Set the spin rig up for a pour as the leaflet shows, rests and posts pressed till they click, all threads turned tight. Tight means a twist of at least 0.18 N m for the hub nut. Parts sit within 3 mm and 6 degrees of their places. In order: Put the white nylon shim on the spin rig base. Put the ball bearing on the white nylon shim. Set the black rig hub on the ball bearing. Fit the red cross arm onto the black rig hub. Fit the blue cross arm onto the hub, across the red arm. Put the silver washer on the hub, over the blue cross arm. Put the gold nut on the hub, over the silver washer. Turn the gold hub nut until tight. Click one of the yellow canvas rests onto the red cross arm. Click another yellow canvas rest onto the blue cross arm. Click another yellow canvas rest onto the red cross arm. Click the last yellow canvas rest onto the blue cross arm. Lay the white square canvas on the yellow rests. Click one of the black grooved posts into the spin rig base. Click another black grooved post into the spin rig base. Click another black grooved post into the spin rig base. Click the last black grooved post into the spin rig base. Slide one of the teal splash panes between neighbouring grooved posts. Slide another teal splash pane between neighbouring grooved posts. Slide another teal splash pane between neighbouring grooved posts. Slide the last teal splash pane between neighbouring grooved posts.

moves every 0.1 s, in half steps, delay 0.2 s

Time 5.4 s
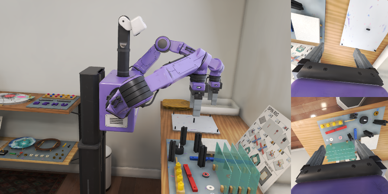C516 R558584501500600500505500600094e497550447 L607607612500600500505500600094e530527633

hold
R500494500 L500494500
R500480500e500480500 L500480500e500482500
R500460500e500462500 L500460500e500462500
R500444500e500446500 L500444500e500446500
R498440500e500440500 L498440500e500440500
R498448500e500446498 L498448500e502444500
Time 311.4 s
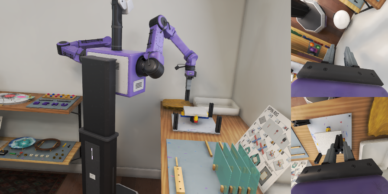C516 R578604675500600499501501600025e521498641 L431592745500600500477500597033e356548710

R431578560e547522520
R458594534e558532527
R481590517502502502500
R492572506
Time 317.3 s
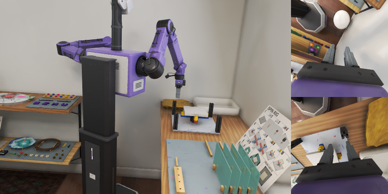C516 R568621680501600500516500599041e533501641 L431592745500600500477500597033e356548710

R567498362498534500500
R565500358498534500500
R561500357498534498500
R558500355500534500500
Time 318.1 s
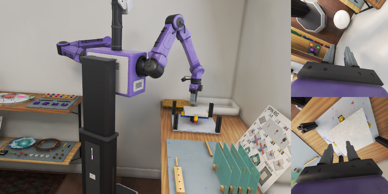C516 R588620639499600500548500588041e545495622 L431592745500600500477500597033e356548709

R542500350498534498500
R538500348498534500500
R534500346498534500500
R530500344498534500500
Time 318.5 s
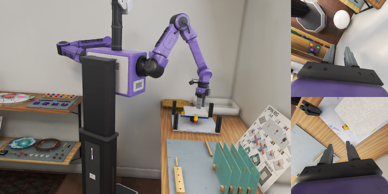C516 R595620616500600500563500578041e550494612 L431592745500600500477500597033e356548709

R526500344498534500500e526510455
R522500345498534498500e529516474
R520500343498532498500e534520490
R516500343498532498500e540526494
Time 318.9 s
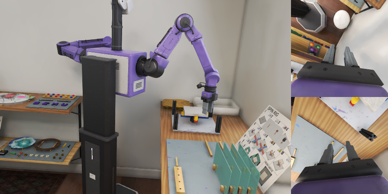C516 R599620593499600501576500565041e554495603 L431592745500600500477500597033e356548709

R514498343498532498500e543530486
R510498343498534500500e547536479
R504498344498534500500e549540473
R500500344498534500500e548544463
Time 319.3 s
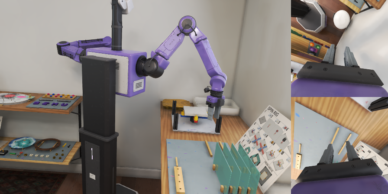C516 R602620570500600500586500552041e560499601 L431592745500600500477500597033e356548709

R494500344498532498500e548548459
R492500344498532498500e547550449
R486500343498532500500e547556447
R482498345500534500500e543560440
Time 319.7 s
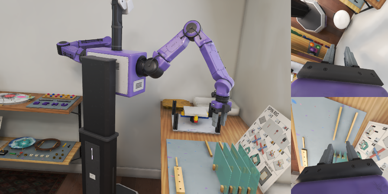C516 R602620547500600500593500536041e567506595 L431592745500600500477500597033e356548709

R478500345500534500500e541566436
R474500345498534500500e534568430
R470500347498532500500e532576428
R466502350498532500500e528584424
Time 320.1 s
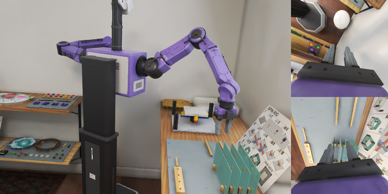C516 R600620526500600501598500521041e573513588 L431592745500600500477500597033e356548709

R462506358498530498500e524590427
R463512372498528498500e516588429
R469518400498522498500e511580441
R478520429498516500500e506564458
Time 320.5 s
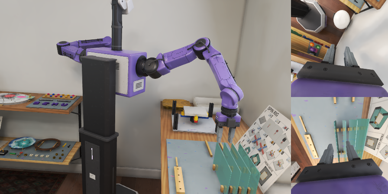C516 R594621501500600501600500502041e578528574 L431592745500600500477500597033e356548709

R488520459e505546474
hold
hold
R498502498
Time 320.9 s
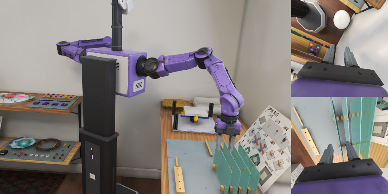C516 R592623492499600500600501496041e579536569 L431592745500600500477500597033e356548709

hold
hold
hold
hold
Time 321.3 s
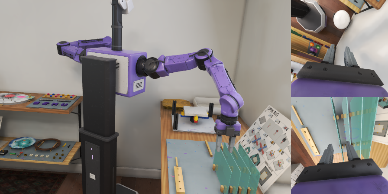C516 R592624492500600500600500495041e579537569 L431592745500600500477500597033e356548710

R496514500500502498480
R490530499
R488548499
R492554498
R496550500
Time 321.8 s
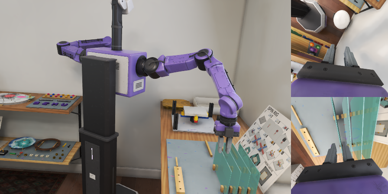C516 R591627492500600500600500495021e579538568 L431592745500600500477500597033e356548710

R498538500
R500524500
hold
R500504500
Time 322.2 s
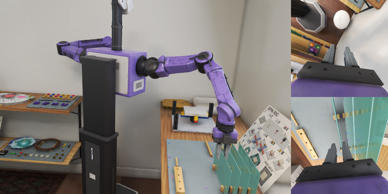C516 R590633492500600500600500495021e579541566 L431592745500600500477500597033e356548710

hold
hold
R500498500500500500478
hold
hold
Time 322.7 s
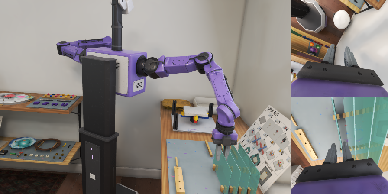C516 R590634492501600500600499495010e579542566 L431592745500600500477500597033e356548710

hold
R496492500
R496476500
R496452500
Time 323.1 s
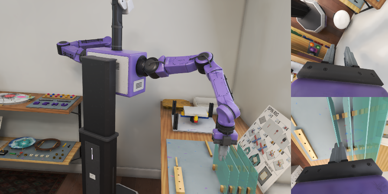C516 R590634492501600500600499495002e579541566 L431592745500600500477500597033e356548709

R498426500
R496398500
R498374502
R505362516
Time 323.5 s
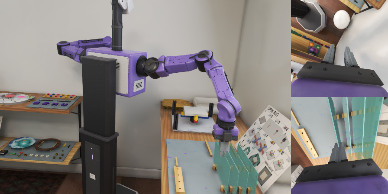C516 R590628492501600500600499495002e579539567 L431592745500600500477500597033e356548709

R512362537
R522376567
R529396597e497430596
R536422620e496438612
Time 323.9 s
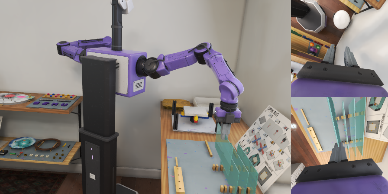C516 R591608494501600500600499494002e578530573 L431592745500600500477500597033e356548710

R541446636e494450622
R544466646e491458625
R546480650e485466625
R544490650e478474623
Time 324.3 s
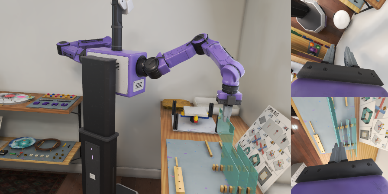C516 R596596511501600499600499494002e578520588 L431592745500600500477500597033e356548710

R544496652e472480620
R542498652e468486616
R540500652e462488612
R540500652502502500500e458492606
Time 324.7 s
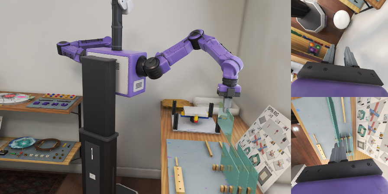C516 R602594533501600499600499494002e575516607 L431592745500600500477500597033e356548710

R540500652e451496601
R538500652e449498595
R538500654e445502589
R536500654e444502583
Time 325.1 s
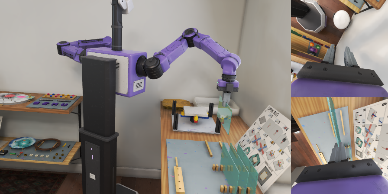C516 R608594556501600499600499494002e568514624 L431592745500600500477500597033e356548710

R536500654e444506575
R536500654e444506569
R536500654e445508561
R534500652e449510555
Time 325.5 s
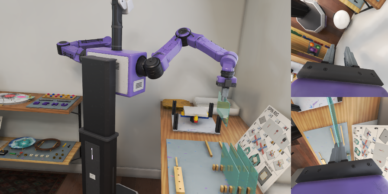C516 R614593582501600500600499493002e558515640 L431592745500600500477500597033e356548710

R534500652e452512549
R532500653e456512542
R532500655e460514536
R530502655e466514532
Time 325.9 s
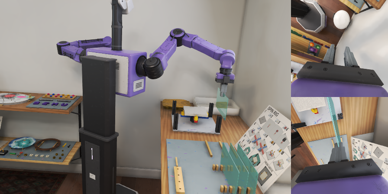C516 R619594605501600499600499493002e550517648 L431592745500600500477500597033e356548710

R528504655e474518529
R528506653e481522527
R528512653e489524523
R526518643e497528520
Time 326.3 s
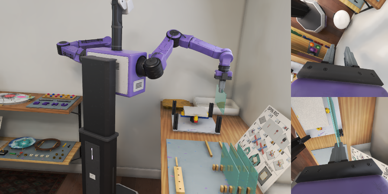C516 R623594628501600499600499493002e545519653 L431592745500600500477500597033e356548710

R523526627502500500500e503530518
R517530597
R511534565
R506528536
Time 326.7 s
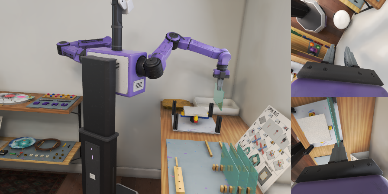C516 R626597646500600499600500493002e544522655 L431592745500600500477500597033e356548709

hold
hold
hold
hold
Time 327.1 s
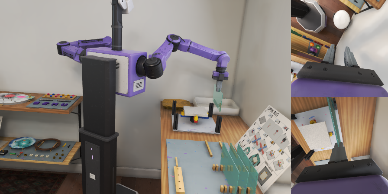C516 R627601653500600500600500493002e545526657 L431592745500600500477500597033e356548709

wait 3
R498510500
R496520502
R494528502498502502500
R496528502
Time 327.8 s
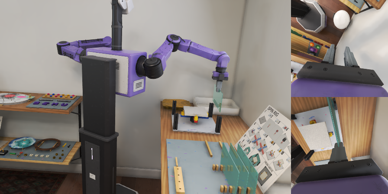C516 R627602653501600500600500493002e545526657 L431592745500600500477500597033e356548710

R498526500
R500522498500500500500
R500520498
R500518500
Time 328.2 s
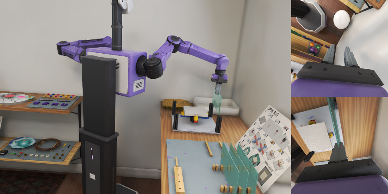C516 R626606653500600499600500493002e546528658 L431592745500600500477500597033e356548709

R500516500
R500514500
hold
hold
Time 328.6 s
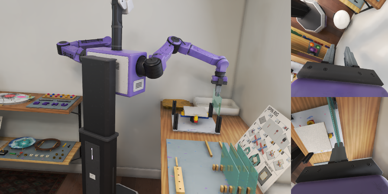C516 R626609653500600500600500493002e546529658 L431592745500600500477500597033e356548709

hold
hold
R498512500e500510504
R500526500e502518506
R500546500e506528508
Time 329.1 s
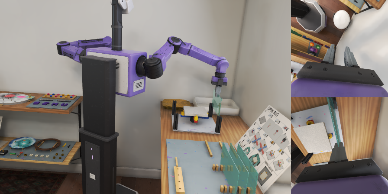C516 R626610653500600500600500493002e547529658 L431592745500600500477500597033e356548709

R500558500e510532507
R500568500e512536507
R500572500e512538507
R500572500
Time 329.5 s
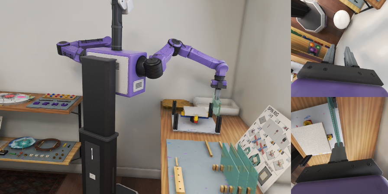C516 R626616653500600500600500493002e547532659 L431592745500600500477500597033e356548710

R498570500
R500560500
R500548500
R500532500
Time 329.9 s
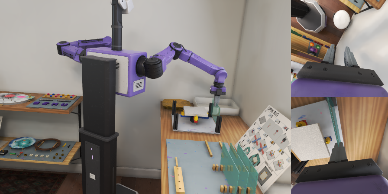C516 R626628653500600500600500493002e550539660 L431592745500600500477500597033e356548709

R498524500
hold
hold
hold
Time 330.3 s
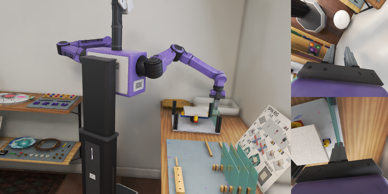C516 R626633653500600500600500493002e551541660 L431592745500600500477500597033e356548709

hold
R500502500500500500518
hold
hold
R500500500
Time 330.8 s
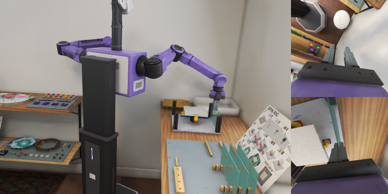C516 R626633653500600500600500493019e551542660 L431592745500600500477500597033e356548710

R500490500
R500476500
R500454492e490480501
R497430480
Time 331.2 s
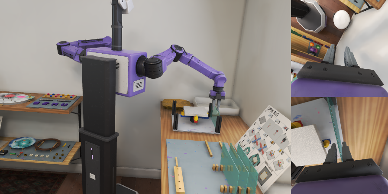C516 R626632653500600500600500493020e551541660 L431592745500600500477500597033e356548709

R491420452
R483428415
R478446381e499456484
R473470359e509468481
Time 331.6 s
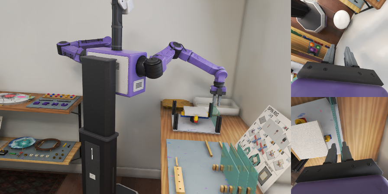C516 R626622648501600500600499493020e549535659 L431592745500600500477500597033e356548710

R470486349e519478479
R470494347e529482474
R470498345e538486468
R470500345e544490464
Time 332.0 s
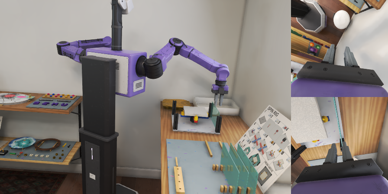C516 R622618626500600500600500493020e551530656 L431592745500600500477500597033e356548710

R470500345e550492457
R470500345e556498453
R470500345e559498445
R470500345e563502439
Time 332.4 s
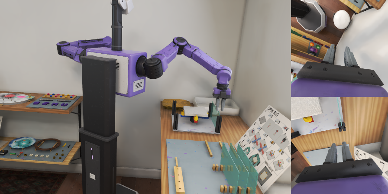C516 R618618606500600500600500493020e556529652 L431592745500600500477500597033e356548710

R470500345e564504431
R470500345498498500500e566506422
R470500343e566510416
R470500343e563512409
